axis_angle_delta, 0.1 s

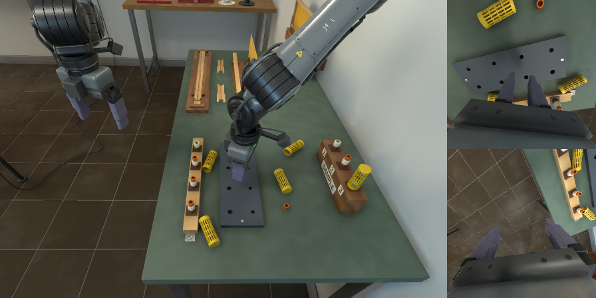R 391 36 221, 0 0 -100, 0 100 0, 94. L 327 366 83, 0 0 -100, 100 -8 0, 29. Base. Camera 732 436 576, -67 -20 -71, -31 95 3

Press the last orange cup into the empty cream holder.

right position: 0.0 0.0 0.0
left position: 1.0 6.2 -0.5; rotation: 0.01 -0.02 1.00 11.8
base: 0.0 0.0 0.0
